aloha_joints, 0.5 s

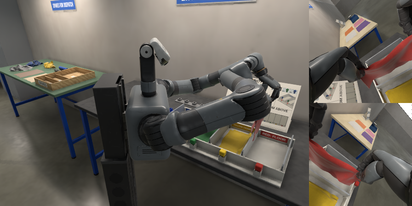R joints 111 38 -83 103 82 -103 122, 550 31 268, 0 -1 -100, 79 -61 1, 0, tips 17 43 122, 24 55 125, 6 51 125, -13 48 121. L joints 62 50 -27 92 73 -85 5, 665 175 269, 0 0 -100, -79 62 0, 0, tips 17 -39 122, 24 -53 125, 6 -52 123, -13 -48 121. Torso joints 599. Base. Camera 78 -785 728, -1 90 -43, 100 -1 -4
[1.075, 0.874, -0.470, 1.606, 1.274, -1.487, 0.080, 0.00, 0.017, -0.039, 0.122, 0.024, -0.053, 0.125, 0.006, -0.052, 0.123, -0.013, -0.048, 0.121, 1.929, 0.655, -1.450, 1.800, 1.438, -1.792, 2.125, 0.00, 0.017, 0.043, 0.122, 0.024, 0.055, 0.125, 0.006, 0.051, 0.125, -0.013, 0.048, 0.121, 0.599, 0.000, 0.000, 0.000]

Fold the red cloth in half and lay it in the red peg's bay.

[1.049, 0.835, -0.505, 1.606, 1.237, -1.442, 0.079, 0.00, 0.019, -0.055, 0.116, 0.023, -0.039, 0.119, 0.006, -0.048, 0.122, -0.013, -0.048, 0.121, 1.881, 0.696, -1.480, 1.860, 1.397, -1.766, 2.158, 0.00, 0.019, 0.057, 0.116, 0.023, 0.045, 0.120, 0.006, 0.046, 0.122, -0.013, 0.048, 0.121, 0.599, 0.000, 0.000, 0.000]
